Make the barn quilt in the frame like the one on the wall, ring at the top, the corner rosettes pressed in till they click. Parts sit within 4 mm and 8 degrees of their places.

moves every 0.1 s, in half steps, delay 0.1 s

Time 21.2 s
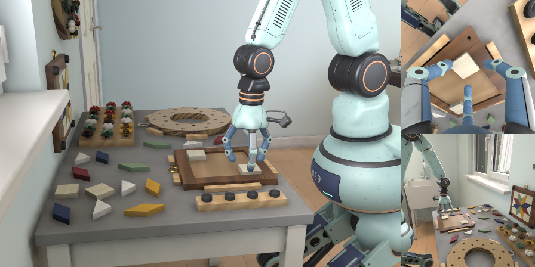C519 R530602489499600499414499450067t500458647i536521647m464520647e573467511

R415474476499528502500
R405486472499530502500
R402494473500530500500
R400498471500528500500
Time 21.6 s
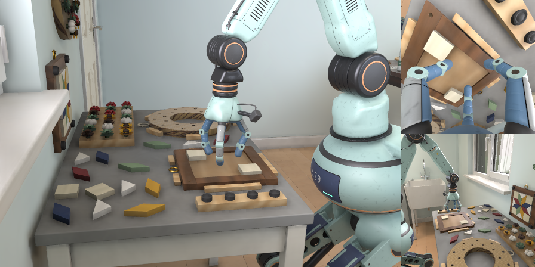C519 R510598484499600499405499470068t500458647i536521647m464520647e565471507

R399500470500528503500
R400500471499528504500
R400500471499528502500
R400500471499530502500
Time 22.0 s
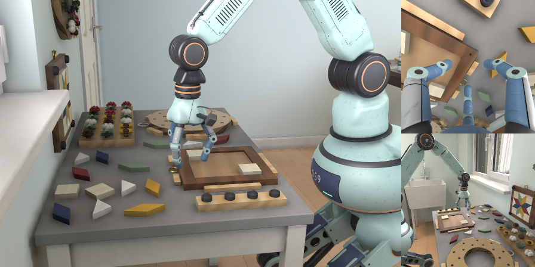C519 R488598477499600499400498491068t500458647i536521647m464520647e551481503

R400500471499528502500
R402500473499528502500
R400502471499528504500
R400506471499528504500
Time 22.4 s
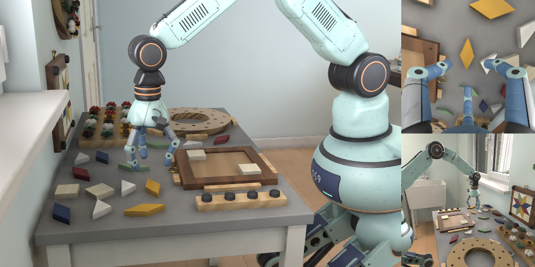C519 R466598471498600499401498513068t500458647i536521647m464520647e539494499

R402512473499530502500
R408522475499530502500
R421528478499528504500
R449532485499528504500
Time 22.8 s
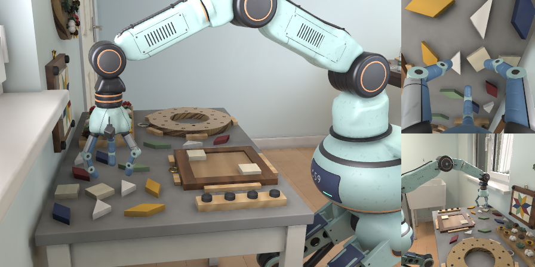C519 R448601466498600499406498533068t500458647i536521647m464520647e529510495

R473534492497526503500
R487522497499516502500
hold
hold
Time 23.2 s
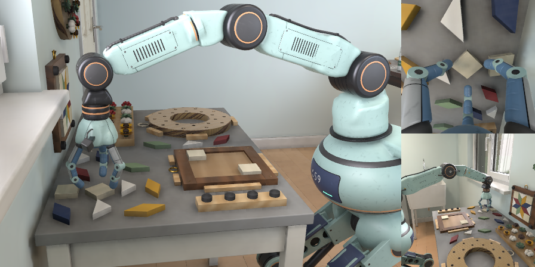C519 R443607464497600499412498547068t500458647i536521647m464520647e524522494

hold
hold
R500506500
R501512498
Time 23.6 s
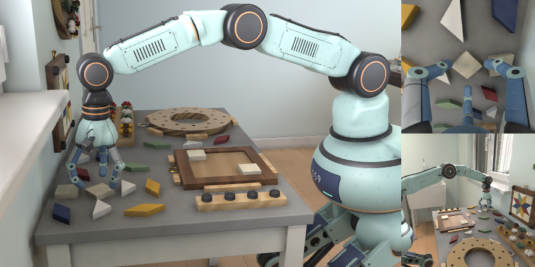C519 R443607464496600499412497547068t500458647i536521647m464520647e524522494

R501516498
R500516500
R500516500
R500516500
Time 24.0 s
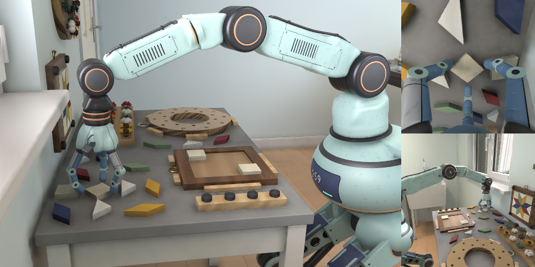C519 R443611464496600499412497547068t500458647i536521647m464520647e523524493

R500512500
hold
hold
Rt500506500i495497500m505497500
Rt500502500i498499500m503499500
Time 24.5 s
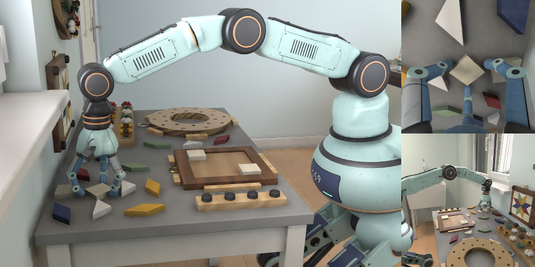C519 R443612464496600499412497547068t500458647i536521647m464520647e523524493

Rt500505499i494496499m507497499
Rt500505500i496498500m505498500
Ri496498500
Rt500499500i500500501m500499500
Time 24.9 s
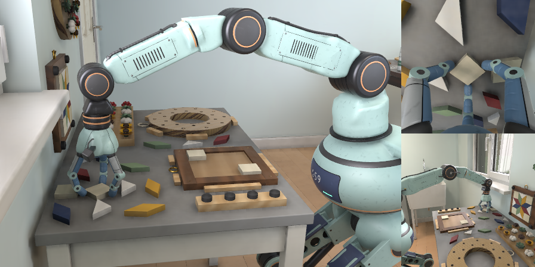C519 R443612464496600499412497547057t500464647i532518646m469518647e523524493

Rt500502499i496497499m504497499
Rt500503498i494497498m506496498
Rt500505499i494497498
hold
hold
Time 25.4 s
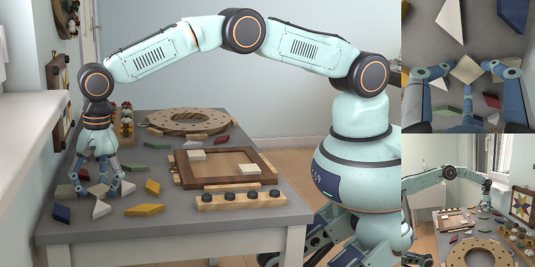C519 R443612464496600499412497547055t500464646i531517646m469518646e523524493

R500490500
R502480501
R509464505500506500500
R518452513500514500500
